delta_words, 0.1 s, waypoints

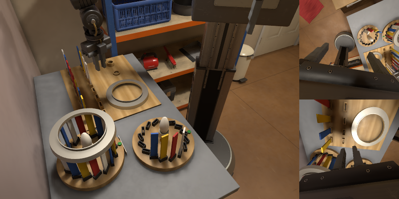R -204 515 758, 1 100 0, 69 0 73, 20. L 288 214 460, 0 100 0, -99 0 14, 110. Base. Camera 759, 0 68 73, 100 0 0

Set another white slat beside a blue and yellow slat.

R left 56 down 9 away 79 cw 11 tipleft 1 L down 1 B500500500
